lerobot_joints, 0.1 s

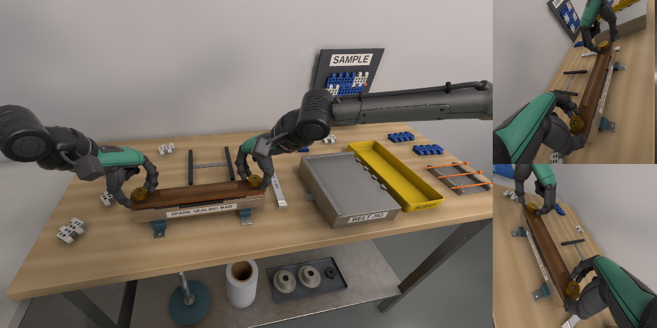R joints 126 51 -124 114 81 -41 35, 513 -121 949, -1 0 -100, 84 54 -1, 38, tips 15 20 124, 23 73 125, 6 74 125, -10 40 66, -21 40 59. L joints 119 55 -118 111 90 -41 14, 514 131 946, 0 0 -100, -73 68 0, 38, tips 15 -20 124, 24 -73 125, 6 -74 126, -10 -41 66, -21 -39 59. Torso joints 237. Base. Head -12 31. Camera 146 -18 1300, 76 -17 -63, -20 -98 3
{"right_j1.pos": 125.5, "right_j2.pos": 51.4, "right_j3.pos": -123.8, "right_j4.pos": 114.0, "right_j5.pos": 80.8, "right_j6.pos": -40.7, "right_j7.pos": 34.8, "right_grip.pos": 40, "right_thumb_x.pos": 15.1, "right_thumb_y.pos": 20.3, "right_thumb_z.pos": 124.4, "right_index_x.pos": 23.5, "right_index_y.pos": 73.4, "right_index_z.pos": 125.5, "right_middle_x.pos": 6.1, "right_middle_y.pos": 73.5, "right_middle_z.pos": 125.0, "right_ring_x.pos": -9.7, "right_ring_y.pos": 40.3, "right_ring_z.pos": 65.7, "right_little_x.pos": -21.1, "right_little_y.pos": 39.8, "right_little_z.pos": 58.8, "left_j1.pos": 119.3, "left_j2.pos": 55.4, "left_j3.pos": -117.5, "left_j4.pos": 111.2, "left_j5.pos": 89.5, "left_j6.pos": -40.9, "left_j7.pos": 13.9, "left_grip.pos": 39, "left_thumb_x.pos": 14.8, "left_thumb_y.pos": -20.4, "left_thumb_z.pos": 124.4, "left_index_x.pos": 24.0, "left_index_y.pos": -73.0, "left_index_z.pos": 125.0, "left_middle_x.pos": 6.0, "left_middle_y.pos": -73.7, "left_middle_z.pos": 125.7, "left_ring_x.pos": -9.5, "left_ring_y.pos": -40.7, "left_ring_z.pos": 66.3, "left_little_x.pos": -21.2, "left_little_y.pos": -38.7, "left_little_z.pos": 59.3, "t1.pos": 236.9, "forward.pos": 0.0, "left.pos": 0.0, "turn_left.pos": 0.0, "pan.pos": -11.6, "tilt.pos": 31.4}

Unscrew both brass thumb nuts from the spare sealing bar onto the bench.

{"right_j1.pos": 128.2, "right_j2.pos": 46.8, "right_j3.pos": -125.6, "right_j4.pos": 117.3, "right_j5.pos": 67.6, "right_j6.pos": -50.4, "right_j7.pos": 67.8, "right_grip.pos": 40, "right_thumb_x.pos": 14.9, "right_thumb_y.pos": 20.2, "right_thumb_z.pos": 124.4, "right_index_x.pos": 23.4, "right_index_y.pos": 73.7, "right_index_z.pos": 125.5, "right_middle_x.pos": 6.1, "right_middle_y.pos": 73.6, "right_middle_z.pos": 124.9, "right_ring_x.pos": -9.7, "right_ring_y.pos": 40.4, "right_ring_z.pos": 65.9, "right_little_x.pos": -21.3, "right_little_y.pos": 38.8, "right_little_z.pos": 59.6, "left_j1.pos": 109.5, "left_j2.pos": 55.4, "left_j3.pos": -106.3, "left_j4.pos": 102.9, "left_j5.pos": 108.5, "left_j6.pos": -47.0, "left_j7.pos": -22.9, "left_grip.pos": 39, "left_thumb_x.pos": 14.9, "left_thumb_y.pos": -20.1, "left_thumb_z.pos": 124.4, "left_index_x.pos": 23.3, "left_index_y.pos": -73.6, "left_index_z.pos": 125.0, "left_middle_x.pos": 5.9, "left_middle_y.pos": -73.6, "left_middle_z.pos": 125.7, "left_ring_x.pos": -9.6, "left_ring_y.pos": -40.6, "left_ring_z.pos": 65.6, "left_little_x.pos": -21.0, "left_little_y.pos": -38.6, "left_little_z.pos": 59.4, "t1.pos": 235.8, "forward.pos": 0.0, "left.pos": 0.0, "turn_left.pos": 0.0, "pan.pos": -11.5, "tilt.pos": 31.5}
